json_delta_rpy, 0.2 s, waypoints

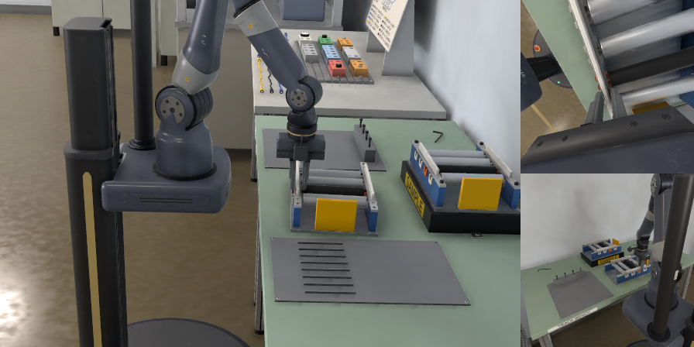R 339 -123 72, 0 0 -100, 100 -7 0, 17. Base. Camera 184 -1636 756, 4 92 -40, 100 -3 4

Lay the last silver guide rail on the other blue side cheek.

{"arm": {"position": {"x": -1.0, "y": 0.2, "z": -0.4}, "rotation": {"roll": 0.1, "pitch": 0.1, "yaw": 0.0}, "grip": 0.18}}
